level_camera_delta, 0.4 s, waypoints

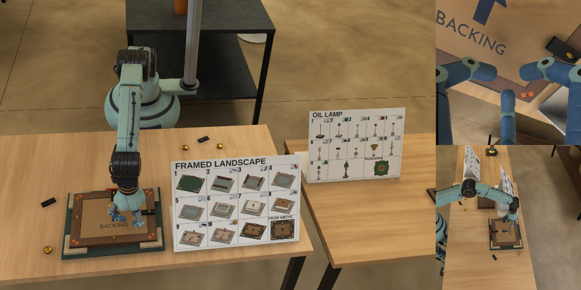R -186 1152 893, 0 100 0, 99 0 15, 29, tips 0 -23 133, 20 11 133, -20 11 133. Base. Camera 1221, 5 67 74, 100 -8 0

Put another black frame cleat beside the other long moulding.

R501498503499500500501i501500500m499499500 B497501500
